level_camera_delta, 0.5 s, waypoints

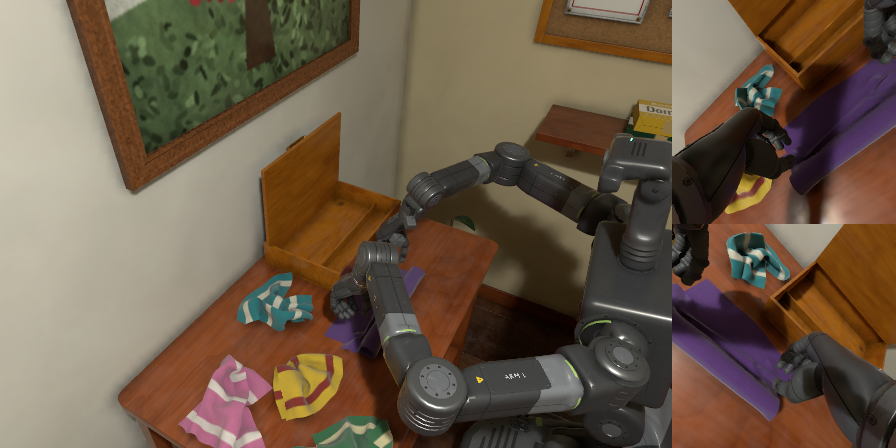R 162 885 973, 23 96 -13, -91 26 33, 15, tips 15 32 124, 21 62 125, 4 62 125, -13 62 122, -27 64 109. L 56 886 789, 22 97 -11, 77 -24 -59, 15, tips 15 -32 125, 21 -61 125, 4 -62 125, -13 -62 122, -28 -64 109. Camera 982, 0 62 78, 100 0 0

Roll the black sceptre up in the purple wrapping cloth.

R556510477522490557501t500500500i500500500m500500500r500500500l500500500 L554509470536517547501t500501500i500500500m500500500r500500500l500500500
